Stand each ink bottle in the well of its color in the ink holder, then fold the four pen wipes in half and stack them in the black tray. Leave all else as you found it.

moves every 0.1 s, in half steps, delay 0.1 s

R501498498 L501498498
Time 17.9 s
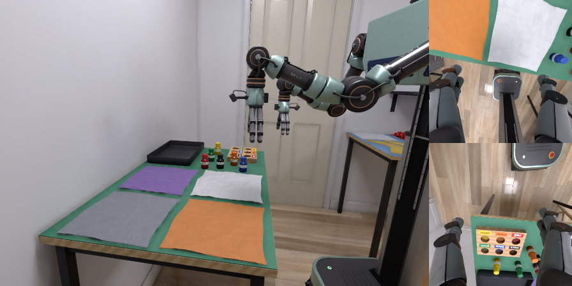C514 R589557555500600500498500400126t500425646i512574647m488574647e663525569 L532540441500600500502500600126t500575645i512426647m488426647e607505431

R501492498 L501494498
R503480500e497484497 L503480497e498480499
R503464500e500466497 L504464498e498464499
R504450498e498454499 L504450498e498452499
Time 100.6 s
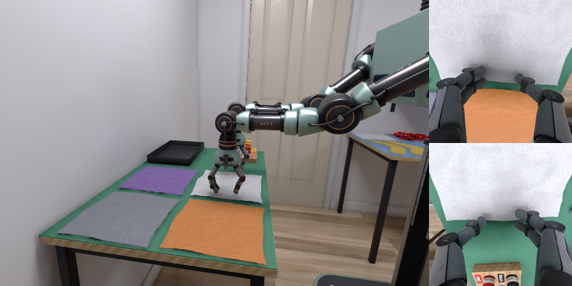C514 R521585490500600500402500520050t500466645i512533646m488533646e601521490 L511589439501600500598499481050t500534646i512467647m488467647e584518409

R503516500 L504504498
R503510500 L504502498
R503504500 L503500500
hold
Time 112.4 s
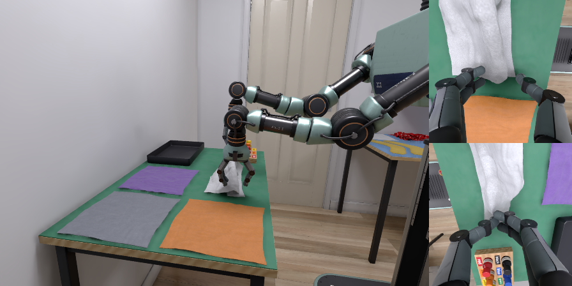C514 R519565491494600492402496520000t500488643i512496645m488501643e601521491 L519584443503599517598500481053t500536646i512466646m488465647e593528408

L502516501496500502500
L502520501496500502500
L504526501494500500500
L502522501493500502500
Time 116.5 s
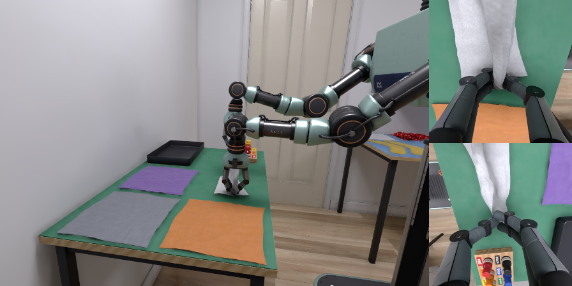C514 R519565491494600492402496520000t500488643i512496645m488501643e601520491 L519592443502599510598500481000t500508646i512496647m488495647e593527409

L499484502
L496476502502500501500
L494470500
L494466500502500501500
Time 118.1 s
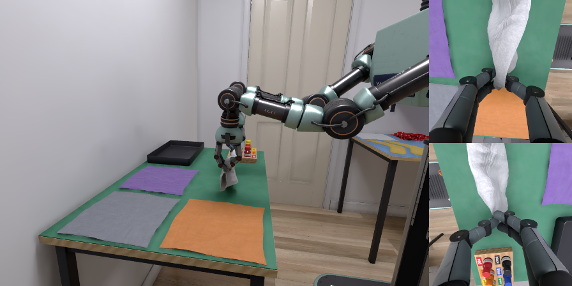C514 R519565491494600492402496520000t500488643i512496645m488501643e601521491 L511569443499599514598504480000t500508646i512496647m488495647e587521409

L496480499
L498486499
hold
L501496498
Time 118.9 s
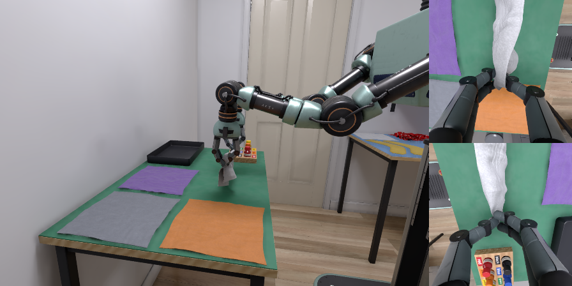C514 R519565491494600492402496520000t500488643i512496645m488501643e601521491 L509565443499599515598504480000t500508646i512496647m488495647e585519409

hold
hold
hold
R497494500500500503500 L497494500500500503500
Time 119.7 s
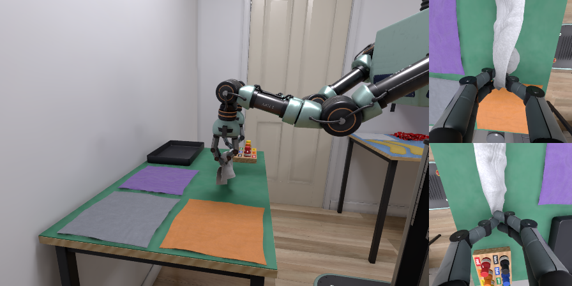C514 R517563491491599492402493520000t500488643i512496645m488501643e601520491 L508563443495599516598508480000t500508646i512496647m488495647e585519409

R470476501501498514500 L469476502504498514500
R465472504500498518500 L466474502504500517500
R462472504501498520500 L463472503504500520500
R461476506501500520500 L463476503504500520500
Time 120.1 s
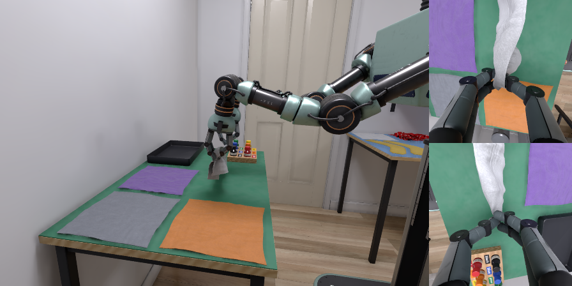C514 R511559491484598492403485519000t500488643i512496644m488501643e599518492 L502559444488598518597516481000t500507646i512496647m488495647e584518409

R459480504501500520500 L461480503504500520500
R459482504503500521500 L459482504504500520500
R459484504503498521500 L459484504503498521500
R459486504503498521500 L459486504503498521500
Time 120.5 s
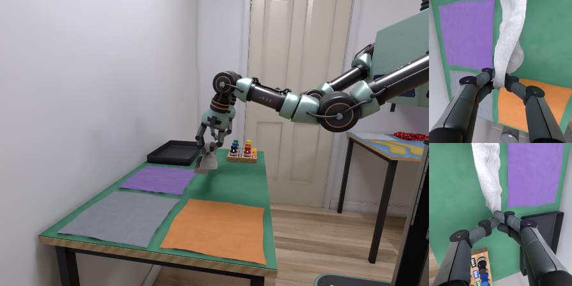C514 R501555493468595493406470518000t500488643i512496644m488501643e598516492 L492555444473594521593531482000t500507646i512496647m488495647e582516408

R456486505504500522500 L458486503503498521500
R456488505504500522500 L458486503503500521500
R458488503504498522500 L458488503504500522500
R456490505504498522500 L458490503504498522500
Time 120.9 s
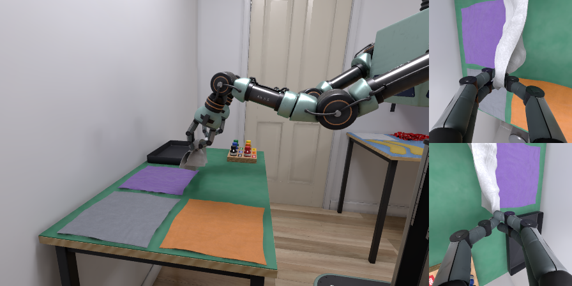C514 R491552494454589495412456517000t500488643i512496644m488501643e596515492 L482552445459589522588545483000t500507646i512496647m488495647e581514408

R456490505502500523500 L458490503504498522500
R459492504502500523500 L459492504504498522500
R465494504504500520500 L465494504504500520500
R470496504504500517500 L469496502503500518500
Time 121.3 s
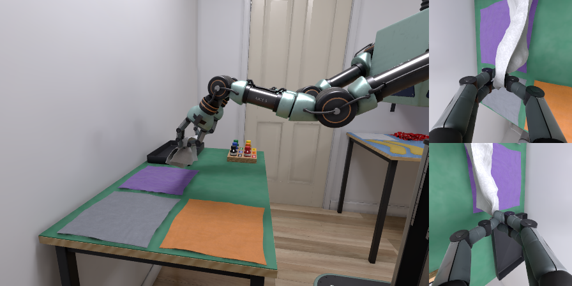C514 R482551494443582496419444515000t500489643i512496644m488501643e595513493 L474551446447582524581557485000t500507646i512496646m488495647e580513407

R475496502503498515500 L476496500501500514500
R483496501501498511500 L483498501502500510500
R489496501501500508500 L490496502502500507500
L496496502
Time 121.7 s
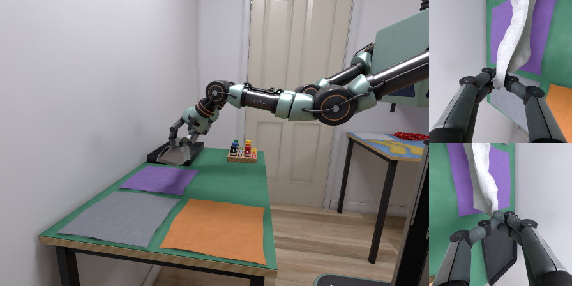C514 R475550495433575498426434513000t500489643i512496644m488501643e594511494 L466550447438574525574566487000t500507646i512496646m488495647e578512407

L500496500500500503500
R504498498 L503496500
hold
hold
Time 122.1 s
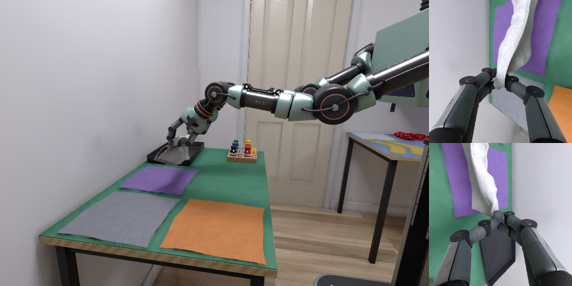C514 R474550495432573498427433513000t500489643i512496644m488501643e594511494 L465550447437573526573568487000t500507646i512496646m488495647e578511407

hold
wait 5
B502497500
B506490500
B511480500
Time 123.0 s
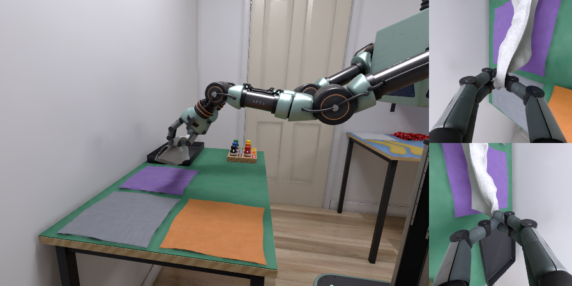C514 R474550495432573498427433513000t500489643i512496644m488501643e594511494 L465550447437573526573568487000t500507646i512496646m488495647e578511407

B517471500
B522463500
B526456500
B529450500
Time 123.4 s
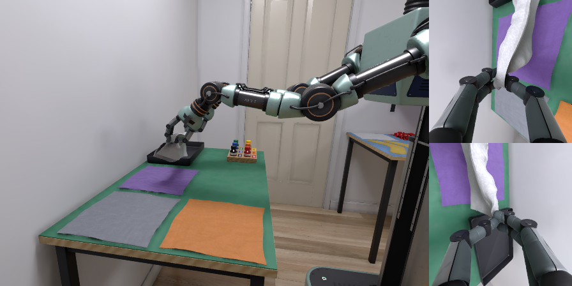C514 R469550509432573498427433513000t500489643i512496644m488501643e589510506 L460550461437573526573568487000t500507646i512496646m488495647e574511419

B532446500
B534442500
B536439500
B536438500
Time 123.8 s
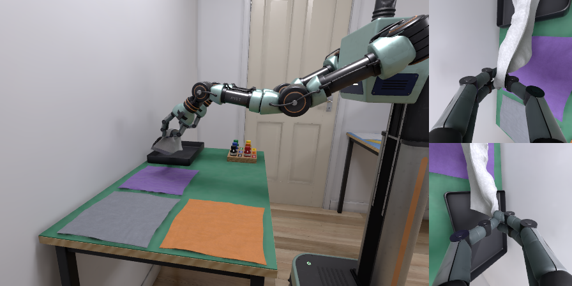C514 R460550534432573498427433513000t500489643i512496644m488501643e581510530 L451550486437573526573568487000t500507646i512496646m488495647e565511443

B536438500
B536439500
B534443500
B530448500
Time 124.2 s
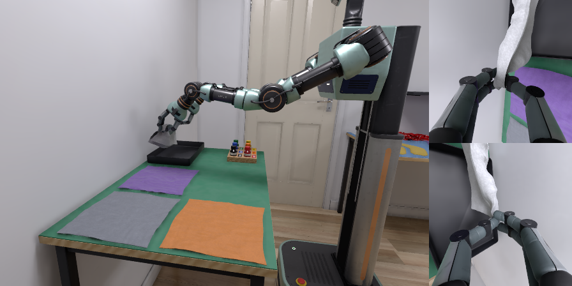C514 R449550563432573498427433513000t500489643i512496644m488501643e570511558 L441550515437573525573567487000t500507646i512496646m488495647e555511471

B527453500
B524458500
B520467500
B515474500
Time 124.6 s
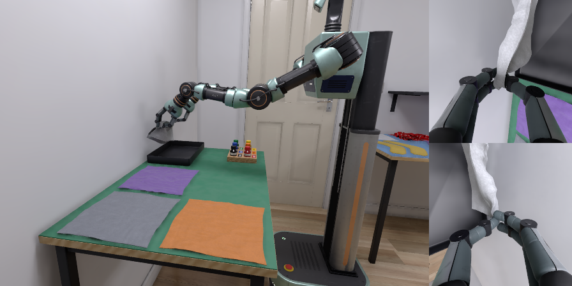C514 R443550581432573498427433514000t500489643i512496644m488501643e563511580 L434550533437573525573567487000t500507646i512496646m488495647e547512493

B510483500
B504492500
hold
hold
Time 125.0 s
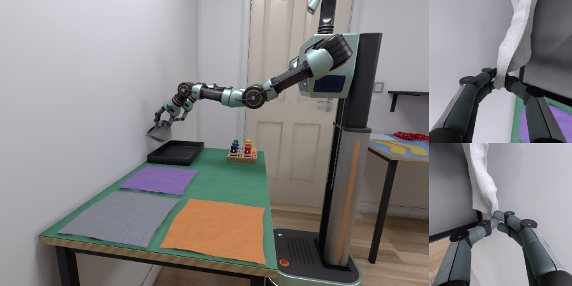C514 R439550590432573498427433514000t500489643i512496644m488501643e559511588 L431550542437573525573567487000t500507646i512496646m488495647e544512501

hold
hold
hold
hold
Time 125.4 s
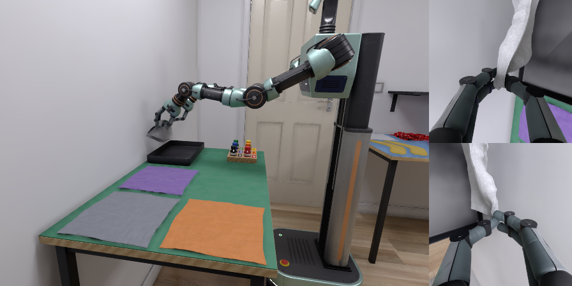C514 R440550589432573498427433513000t500489643i512496644m488501643e560511588 L431550541437573526573568487000t500507646i512496646m488495647e544511501

R504496498
hold
hold
hold
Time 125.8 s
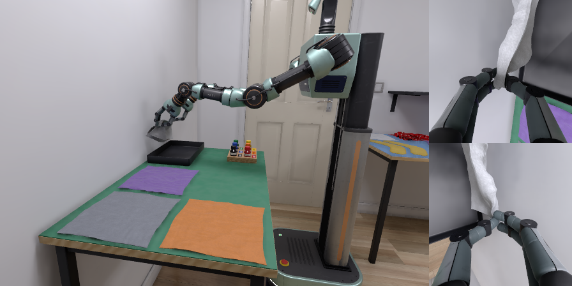C514 R440550589432573498427433513000t500489643i512496644m488501643e559511588 L431550541437573525573568487000t500507646i512496646m488495647e544511501

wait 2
R504502498 L504502498
R504516498e496512502 L504516498e496512499
R506534500e496530502 L504536498e496530499
R503546500e497540503 L503548500e496540499
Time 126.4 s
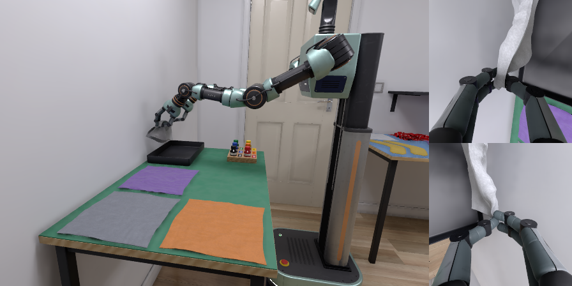C514 R440551589432573498427433513000t500489643i512496644m488501643e560512588 L431551541437573526573568487000t500507646i512496646m488495647e544512501

R502544501e495538503 L503544500e496538499
R503536500e496536502 L503534500e496536499
R504518501e496524502 L504518498e494524500
hold
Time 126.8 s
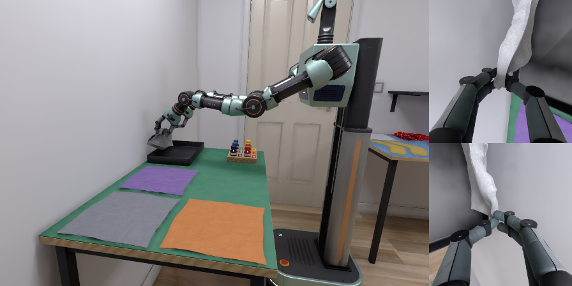C514 R439561589432573498427433513000t500489643i512496644m488501643e560521588 L431560541437573525573567487000t500507646i512496646m488495647e544522501

hold
hold
L503498500
hold
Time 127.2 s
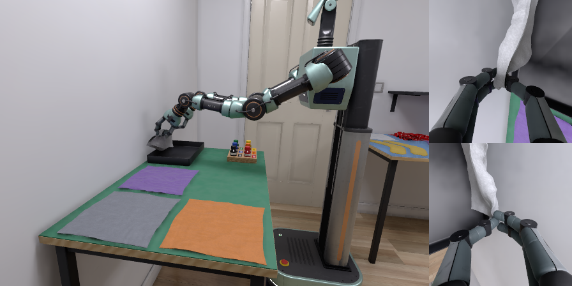C514 R440562590432573498427433513000t500489643i512496644m488501643e560523588 L431562541437573525573568487000t500507646i512496646m488495647e544524501

hold
hold
hold
hold
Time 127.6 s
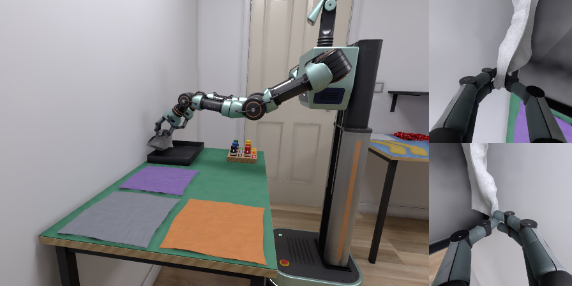C514 R440562590432573498427433513000t500489643i512496644m488501643e560523588 L431562541437573526573568487000t500507646i512496646m488495647e544523501

hold
hold
hold
R501498498500500503500 L501502498500500503500
R498498499502500504500 L501506498502500504500
